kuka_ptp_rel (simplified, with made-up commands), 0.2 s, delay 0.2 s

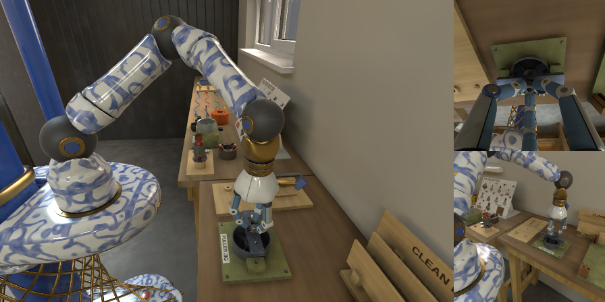R joints -33 49 -70 107 54 66 65, 483 -116 91, 0 4 -100, -56 -83 -3, 14, tips 0 -14 146, 13 7 146, -14 9 147. Torso joints 536. Base. Camera 400 -502 479, 5 89 -46, 100 -5 0

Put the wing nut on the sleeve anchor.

PTP_REL {A1 -0.92, A2 2.27, A3 -2.57, A4 0.41, A5 2.51, A6 1.96, A7 15.81}
GRIP(0.5)
